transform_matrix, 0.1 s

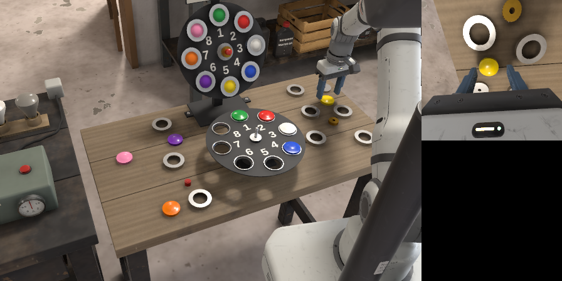R 655 -144 41, 0 0 -100, -23 97 0, 58. Camera -356 446 847, 72 -15 -68, -18 -98 2
matrix: -0.973 -0.231 -0.002 0.655 -0.231 0.973 0.004 -0.144 0.001 0.005 -1.000 0.041; gripper: 0.058

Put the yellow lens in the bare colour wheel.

matrix: -0.973 -0.231 0.002 0.660 -0.231 0.973 -0.001 -0.149 -0.002 -0.001 -1.000 0.035
